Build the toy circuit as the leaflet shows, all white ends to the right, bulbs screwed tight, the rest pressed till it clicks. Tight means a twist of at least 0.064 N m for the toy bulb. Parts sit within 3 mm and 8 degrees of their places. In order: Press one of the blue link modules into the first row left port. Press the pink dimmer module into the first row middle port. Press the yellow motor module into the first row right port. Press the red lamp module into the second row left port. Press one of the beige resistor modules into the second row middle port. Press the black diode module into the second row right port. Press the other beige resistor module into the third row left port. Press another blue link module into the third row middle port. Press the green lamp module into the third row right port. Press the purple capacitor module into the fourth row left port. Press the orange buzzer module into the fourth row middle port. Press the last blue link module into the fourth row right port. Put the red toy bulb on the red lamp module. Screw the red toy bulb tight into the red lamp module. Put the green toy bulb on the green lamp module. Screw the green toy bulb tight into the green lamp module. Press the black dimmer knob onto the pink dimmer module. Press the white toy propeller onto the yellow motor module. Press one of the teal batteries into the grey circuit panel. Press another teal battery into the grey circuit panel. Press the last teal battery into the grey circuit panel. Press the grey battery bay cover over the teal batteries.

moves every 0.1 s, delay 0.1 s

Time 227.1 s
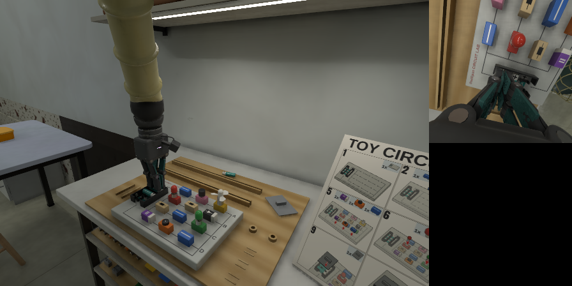C521 R459587393501600500444501417003e468441312

hold
R499504500
hold
hold
R499502500500500500506
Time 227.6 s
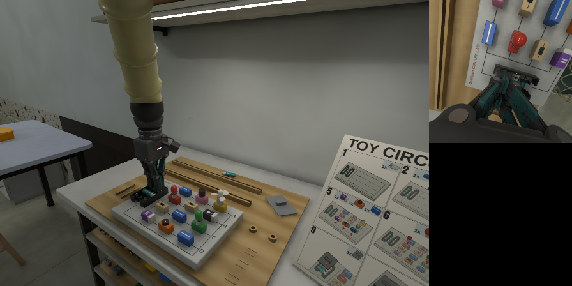C521 R459587393501600500444501417000e467441313

R499499500
R500496500
R502493501
R510490505499500499500
R519488511498498497522
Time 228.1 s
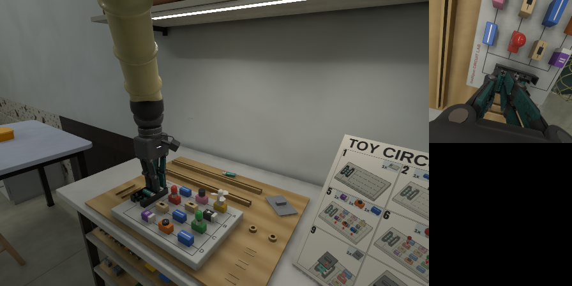C521 R459586394501600500444501417012e467440312

R531492518496497495500
R540497523495496494500
R543501525496496494500
R544503525496496493500
R544503525496495492500
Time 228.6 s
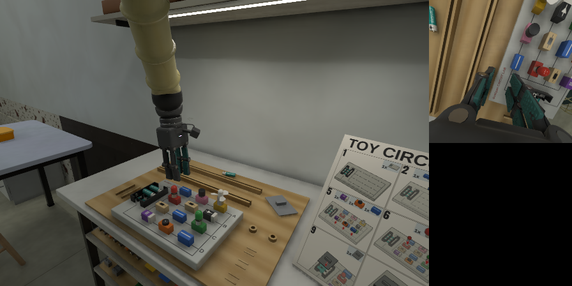C521 R477583404510599494448500414034e468446317

R543504526496495492500e500528520
R543506526496496492500
R544508525497496492500
R543508525497495492500
R542507524497495492500
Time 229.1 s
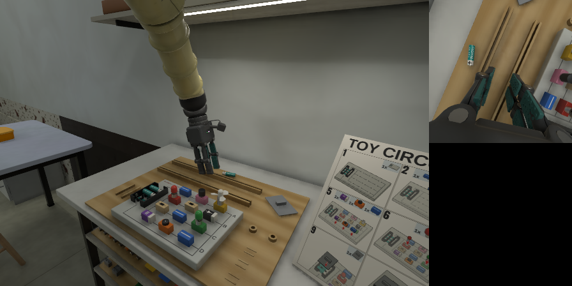C521 R500586419524596487455499410034e468462328

R535507520498496493500
R527506516499497495500
R517503510499498496500
R509502506500498497500
R504501503
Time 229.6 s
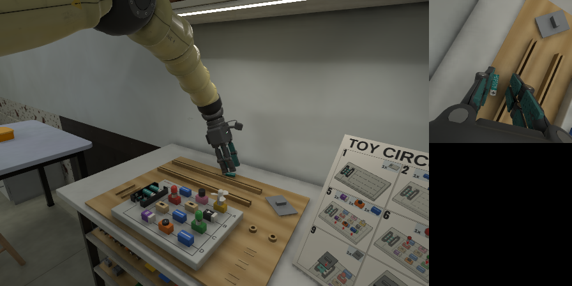C521 R517589429534593485461499408034e466479336

hold
hold
hold
hold
hold
R500504501500495500487
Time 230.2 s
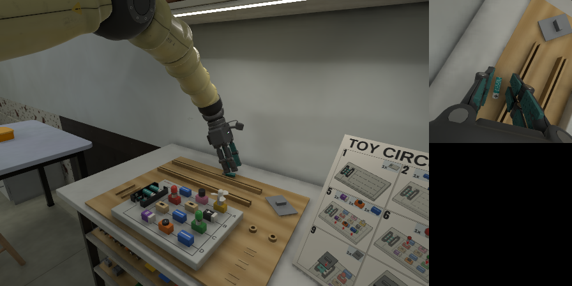C521 R518590430535592486462500407034e466479337

R500508501500491500500
R499510500500494500500
R499509500
R499507500500499499500
R499504500500499499486
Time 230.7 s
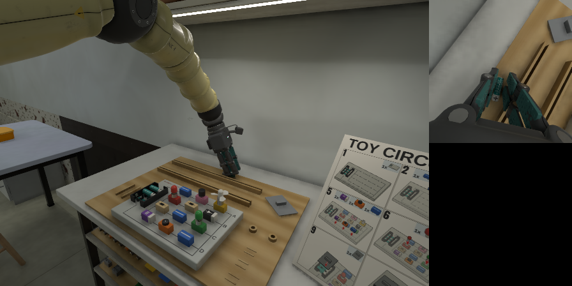C521 R518594431537592489470500405021e467481337

R499502499500500500500
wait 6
R500500500
R500498500
R499495500500501500500
R494486497500507500500
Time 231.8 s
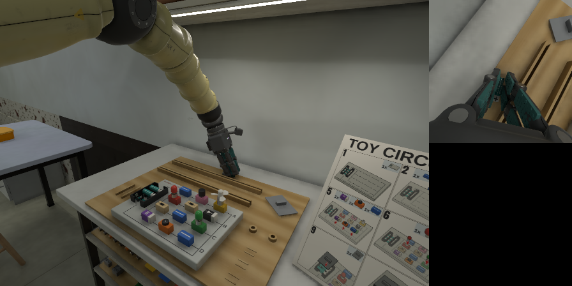C521 R518595431537592489470500404013e466481337

R487478494500516500500
R477475489500531500500
R469479484500544500500e488494506
R465484483499549500500e491497504
R465488481499550501500
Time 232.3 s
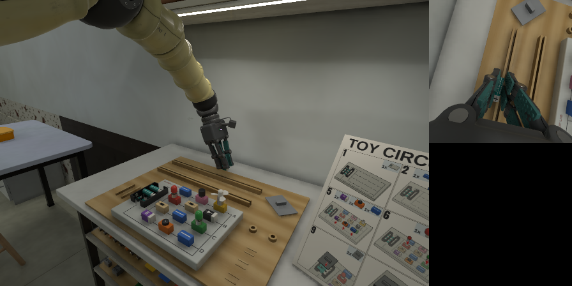C521 R509585426529592475432502427013e462475338

R465491480499550501500
R466493480499550501500
R465494480499550501500
R465495479500550501500
R465496478500550501500
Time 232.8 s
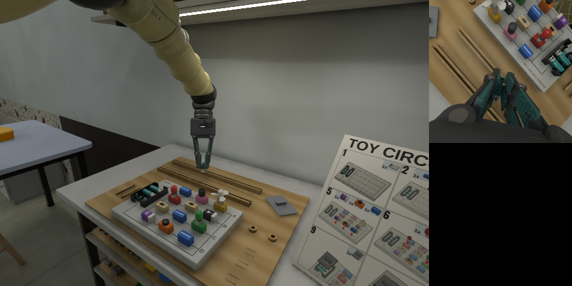C521 R491581414497593462401502512013e461469335

R465496477500551501500
R466497476500550501500
R466498475500550501500
R464499475500551501500
R463499475500550501500
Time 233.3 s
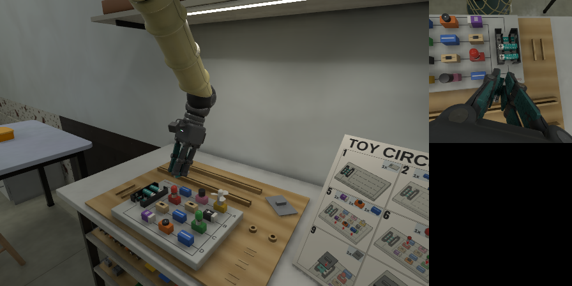C521 R473580401468593481451501587013e462450323

R463500475500550501500
R464502475500549500500
R470504479500541500500
R476504484500531500500
R484505489499520500500
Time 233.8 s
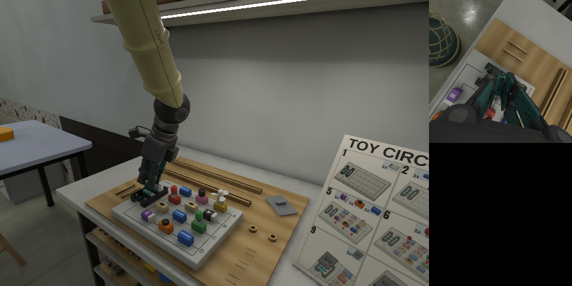C521 R455581388465593514538500593013e455430311

R491504494500511500500
R496503498500505500500
R498501499
hold
R499500501
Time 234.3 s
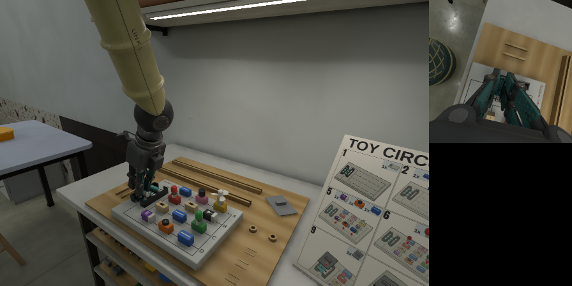C521 R450583384469593521556500583013e453428309

hold
hold
hold
R499501499
R500502499
R501505499
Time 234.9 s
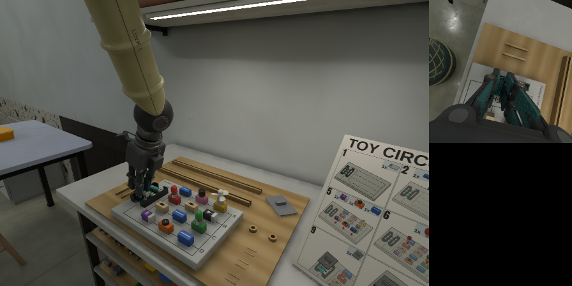C521 R450583384469593521556500583013e453428309

R500507500
R499507500
R500504500
hold
hold
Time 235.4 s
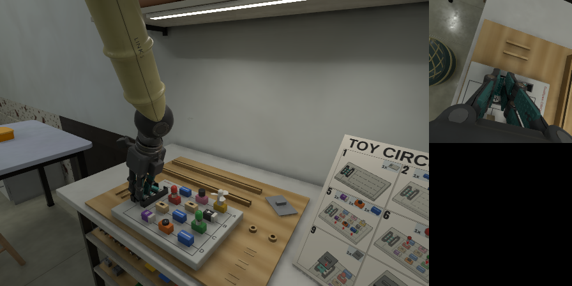C521 R450586384469593521556500583013e455430310

R500500500500500500514
R500500500500500500504
hold
R500501500
hold
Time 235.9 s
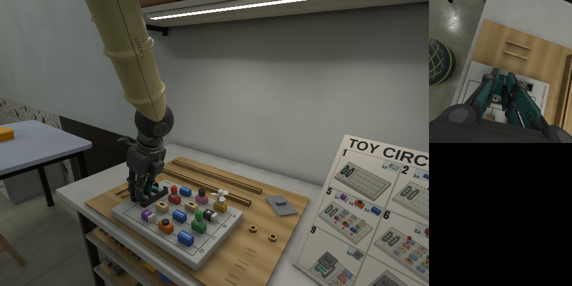C521 R450586384469593521556500583017e455430310

hold
R500499500
R500497500
R500494501500501500500
R499491501
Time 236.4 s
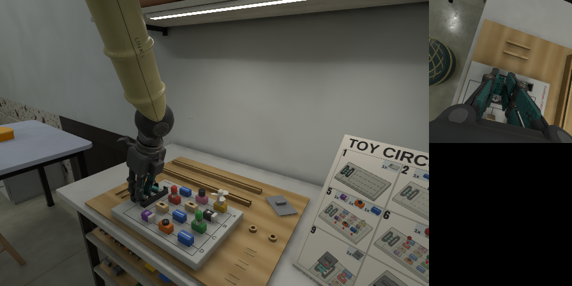C521 R450586384469593521556500583017e455430310

R500492499497500496500e482492503
R502496497491499489500e454491517
R502500498487500483489e431494529
R502503498485500480500e421501534
R502503497487500482500e431507530
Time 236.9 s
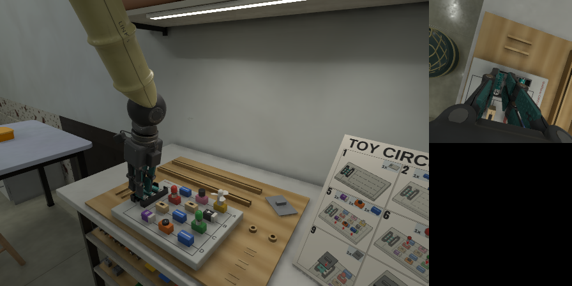C521 R451583384483598511557501582015e437426315

R502502498493500490500
R501502499
R501504500
R499506500
R498507500
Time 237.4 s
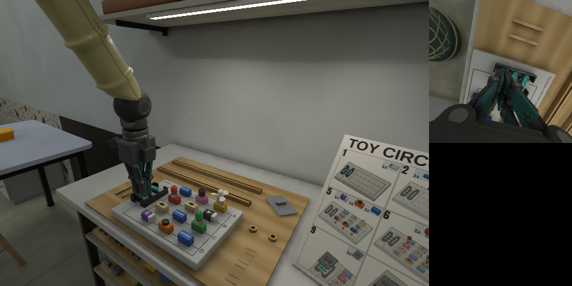C521 R452585383499600500557500582003e419428322

R499507500
R500506500
R501507499
hold
hold
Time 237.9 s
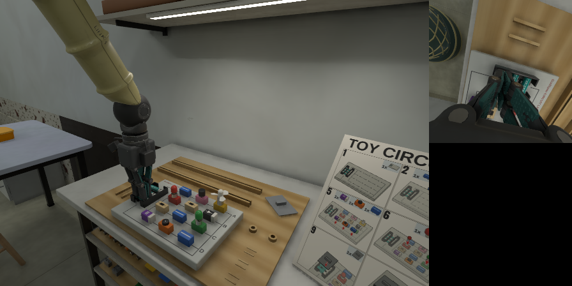C521 R452587383499600500557500582002e419430324

R501501499500500500506
R501499499
R500496500
R500491499
R505483499500499500500
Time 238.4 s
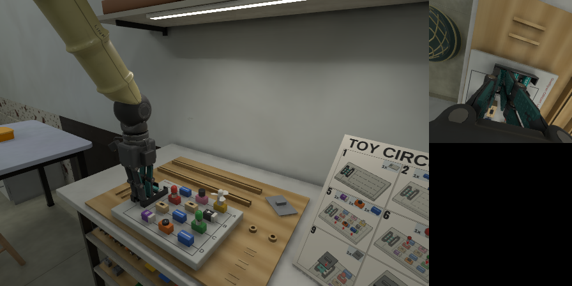C521 R452586383499600500557500582012e419429323

R513476500500497500528
R528474501500493500500
R542477500499489500500
R550483501499488500500
R552490501500487500500
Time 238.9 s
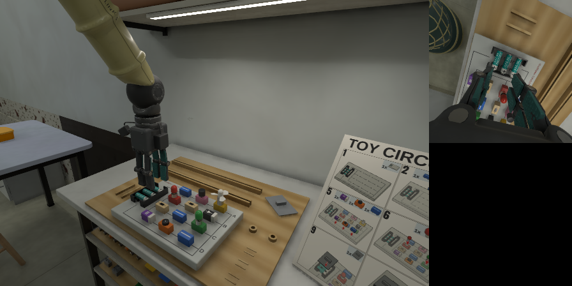C521 R464575383500600500548500588040e425424317

R552495500500487500500e543507490
R554497499500487500500e544510490
R554500499500487500500e541513491
R553502500500487499500e539515492
R553504500500488499500
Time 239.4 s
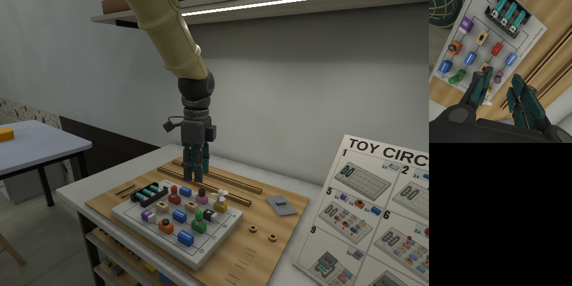C521 R493572384499600499525501597040e449429313

R553505500500488499500
R552507500501487499500
R552509500501487500500
R551511500500487500500
R551513500500487499500
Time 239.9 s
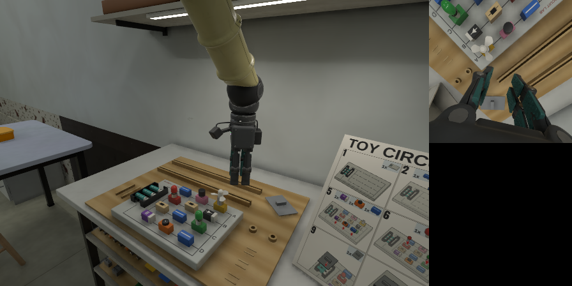C521 R523575386499600499500501600040e470441310

R550517500501488499500
R546520500501489499500
R536521500501491499500
R524520501500494499500
R511515501500497499500
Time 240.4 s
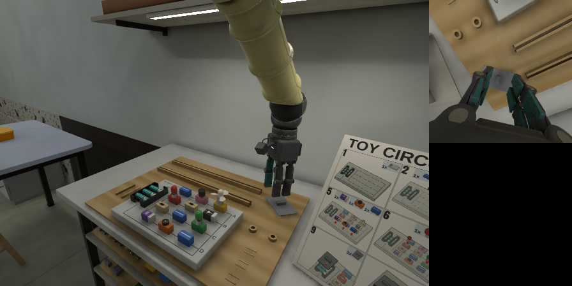C521 R549585386499600499478501598040e487459309

R503510501
R500504501
hold
R499499500
R498499501e503500497
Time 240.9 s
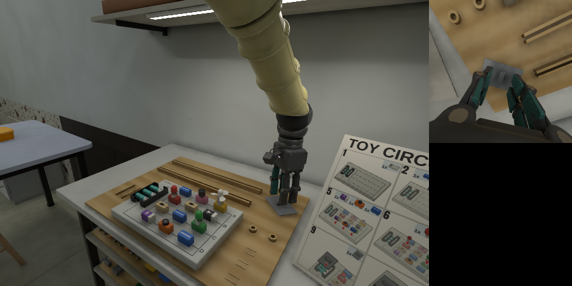C521 R552591387500600498476502597040e489464311

R498499501e503500497
Re501500499
hold
hold
R499503499500500500484
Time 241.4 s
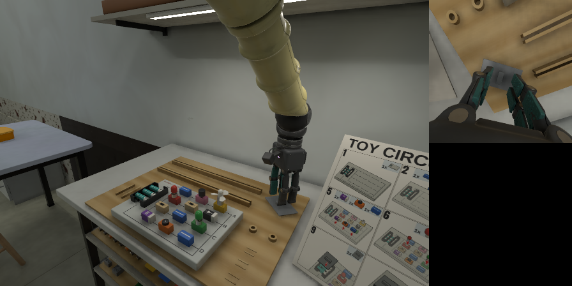C521 R552591387500600499476501597040e490464310

R500506498
R500508498
R500508499
R500506500
R500503500
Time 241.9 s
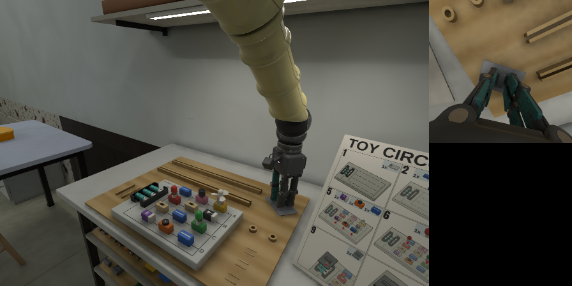C521 R552595387500600498476502597024e491466311

R499501500
hold
R499499500500501500476
hold
hold
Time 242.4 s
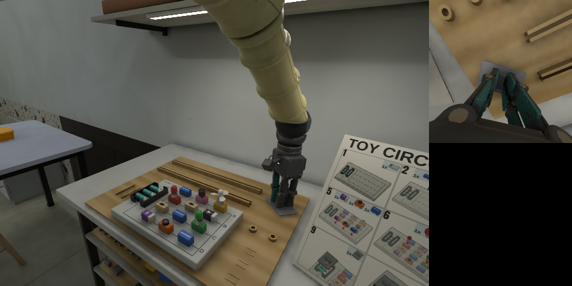C521 R552595387500600498477502597012e491467311

hold
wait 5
R499497500
R499493500
R497484500
R493475500500501500500
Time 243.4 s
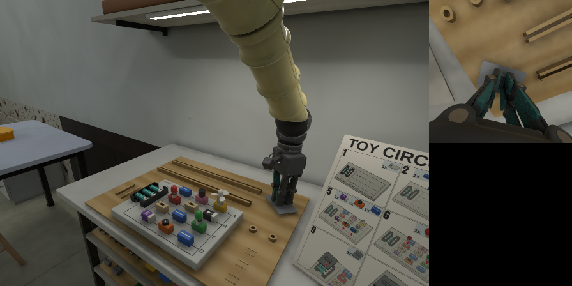C521 R552593387500600498477501597011e491466311

R483467500500504500500
R471463501500507500500
R462465502500509500500
R457471503499510500500
R455478502499511500500
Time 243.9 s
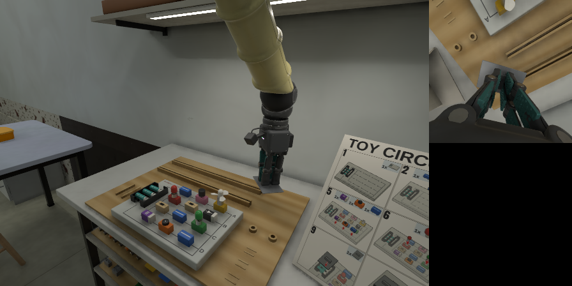C521 R539576387500600500488500599011e482450308

R452483503500512501500
R451486502500512501500
R450488502499512500500
R449491503499512500500e465480506
R449493503500513501500
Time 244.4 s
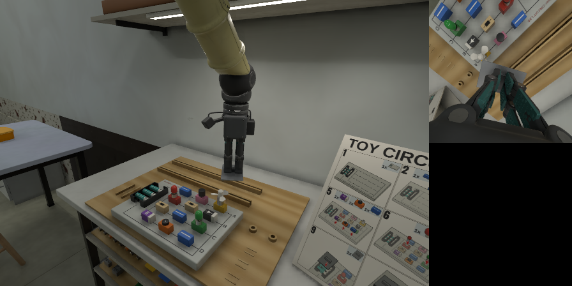C521 R513568387501600499511501599011e462435310

R450496503500513501500
R449498503500512501500
R449501503500512500500
R450502503500513500500
R450506503500512501500
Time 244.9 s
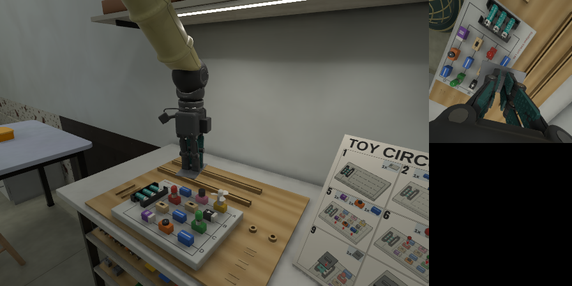C521 R485567388500600500534500594011e441426313

R451510502500512501500
R453516502500512500500e469501512
R457520502500511500500
R468522502500508501500
R481521501500505501500
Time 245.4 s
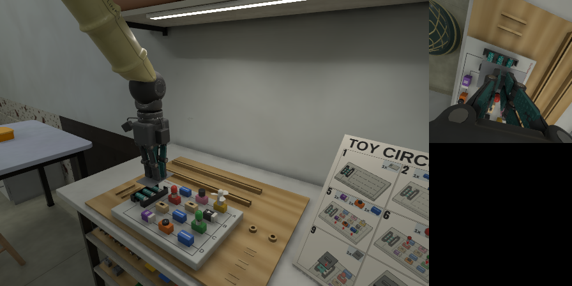C521 R459576388500600500554500584011e422425319

R490517501
R495511500
R498505500
hold
hold
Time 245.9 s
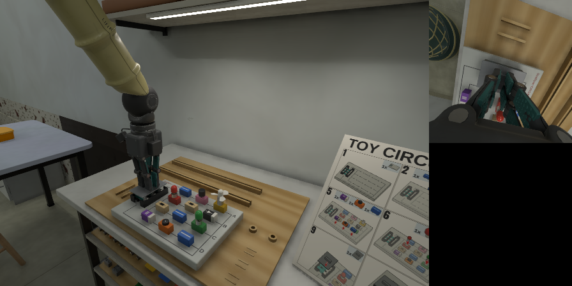C521 R455582388499600500556500583011e420429323

hold
R500500499
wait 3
R500501500500500503500
R500502499500500505500
R501504499501500504500
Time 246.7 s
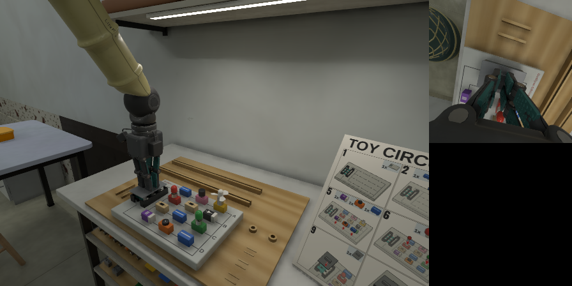C521 R456583388497600500556502583011e422429323

R500504500
R499503500500500500500
hold
R501500500
R502500500
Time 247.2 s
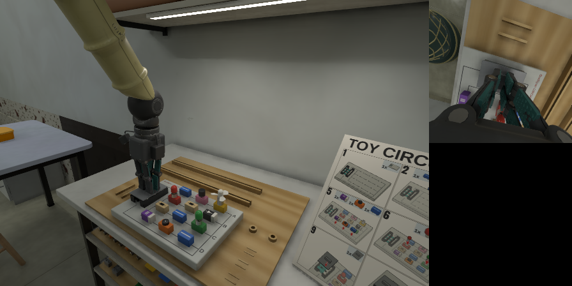C521 R456584388495600500556503583011e426430323

R502500501
R502500501
R502501501500500498500
R502502501500500496500
R500504501500500496500
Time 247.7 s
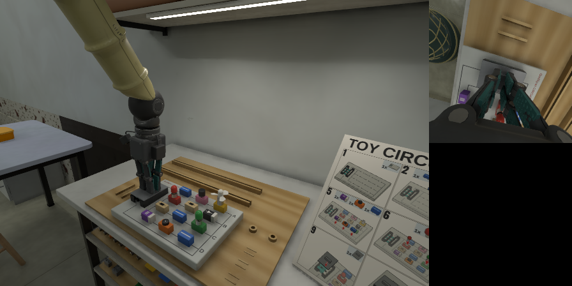C521 R456585388496600500557503582011e426431324

R500505501500500497500
R500505500
R500504500
hold
hold
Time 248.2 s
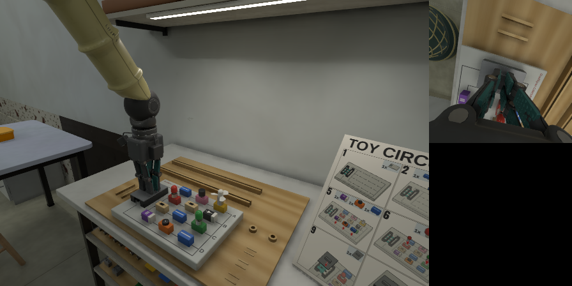C521 R456585388499600499557501582011e421431325

R500502500
R499500500
R499499500
hold
R499498500
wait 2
R499499500500500499514
R499500500500500499513
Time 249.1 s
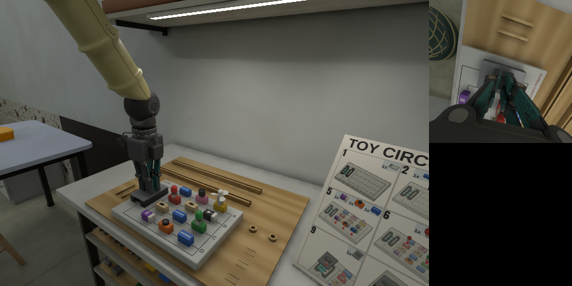C521 R456585388499600499557501582011e421431325

hold
R501500499
hold
hold
R499498500
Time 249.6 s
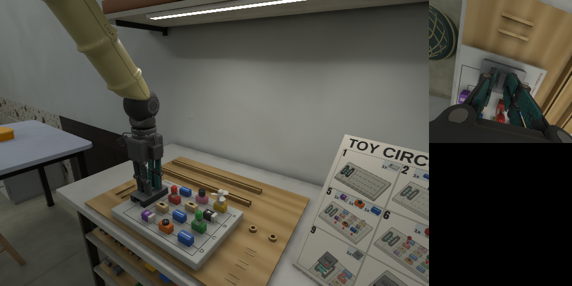C521 R456585388500600499557501582024e420431325

R499495500
R500492500
R500489500
R501481499
R503473497500500500540
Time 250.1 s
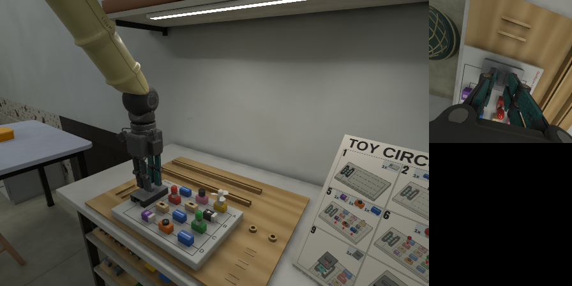C521 R456581388500600499557501582024e419429323

R505462496500500500540
R507456495500500500540
R506460495500500500540e498479477
R505469496500500500535e500485482
R504481498e498491489
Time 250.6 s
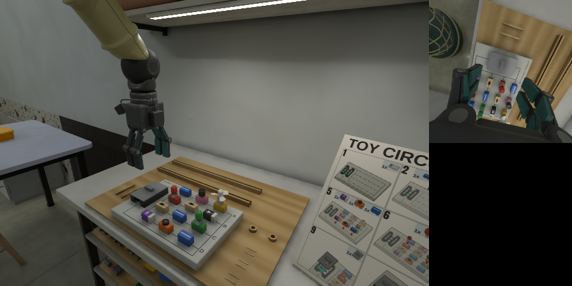C521 R459561385500600500557500582087e417418312

R502489499
R500494499
hold
hold
hold
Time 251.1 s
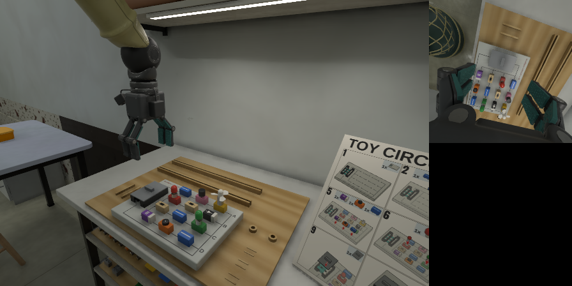C521 R460556385500600500557500582100e416415309

hold
hold
hold
hold
hold
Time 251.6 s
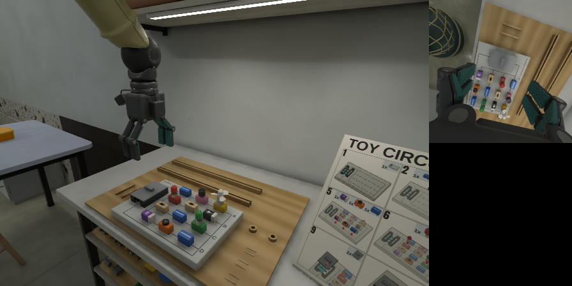C521 R460556385500600500557500582100e416415309

hold
hold
hold
hold
hold
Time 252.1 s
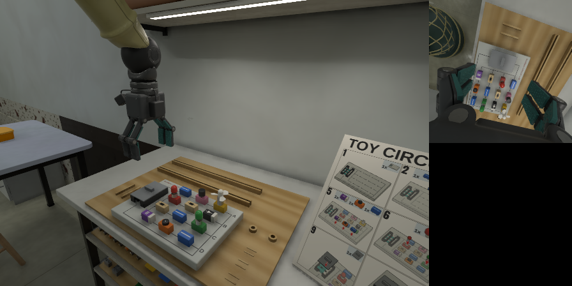C521 R460556385500600500557500582100e416415309

done
